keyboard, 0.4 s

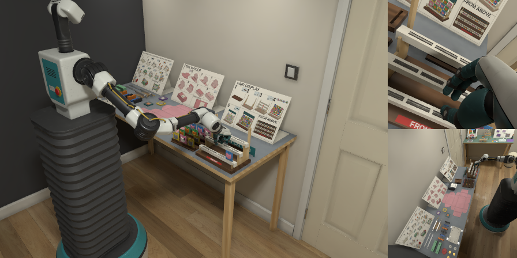R 132 867 1488, -9 98 20, 74 -7 67, 14, tips 15 33 124, 24 61 125, 6 61 125, -10 40 66, -21 39 59. Base. Camera 1798, 0 47 88, 100 0 0

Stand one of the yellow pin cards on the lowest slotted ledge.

> a63 f9 w61 i2 q3 j3
